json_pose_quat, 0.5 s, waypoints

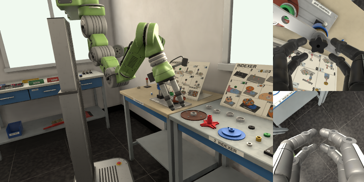R 316 -696 239, 29 -22 -93, -36 -93 10, 4, tips 18 -10 147, 18 10 147, -18 10 147, -18 -10 147. L 542 64 193, 2 2 -100, -68 73 0, 47, tips 19 31 147, 18 -31 147, -18 -31 146, -18 31 146. Base. Camera 63 -1243 455, 20 94 -26, 97 -23 -8
{"right": {"position": [0.316, -0.696, 0.239], "rotation": [0.082, 0.967, -0.174, 0.164], "gripper": 0.004, "thumb": [0.018, -0.010, 0.147], "index": [0.018, 0.010, 0.147], "middle": [-0.018, 0.010, 0.147], "ring": [-0.018, -0.010, 0.147]}, "left": {"position": [0.542, 0.064, 0.193], "rotation": [0.015, -0.368, 0.930, 0.005], "gripper": 0.047, "thumb": [0.019, 0.031, 0.147], "index": [0.018, -0.031, 0.147], "middle": [-0.018, -0.031, 0.146], "ring": [-0.018, 0.031, 0.146]}, "base": [0.000, 0.000, 0.000]}

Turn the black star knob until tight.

{"right": {"thumb": [0.018, -0.010, 0.146], "index": [0.018, 0.010, 0.146], "middle": [-0.018, 0.010, 0.146]}, "left": {"position": [0.532, 0.065, 0.191], "rotation": [0.010, -0.813, 0.582, 0.013], "middle": [-0.018, -0.030, 0.146]}}
